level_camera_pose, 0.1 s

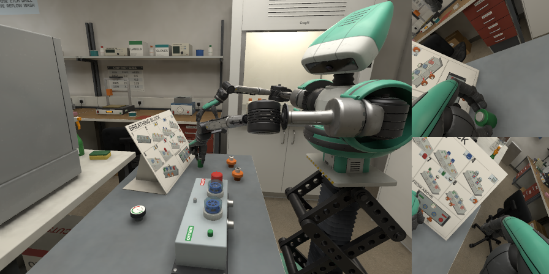R 16 245 1141, 0 100 0, -99 0 11, 96, tips 15 -12 123, 21 106 124, 4 106 125, -13 107 122, -28 104 102. L -22 401 968, 1 100 0, 38 0 -92, 29, tips 15 -25 124, 24 -68 125, 6 -70 125, -10 -40 66, -21 -39 60. Base. Camera 438, 0 28 96, 100 -1 0
R504561535500600500401500511096t500500500i500500500m500500500r500500500l500500500 L494600492501600500538500408029t500500500i500500500m500500500r500500500l500500500 B500500500

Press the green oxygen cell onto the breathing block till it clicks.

L494600492501600500538500408022t500497500i500505500m500504500
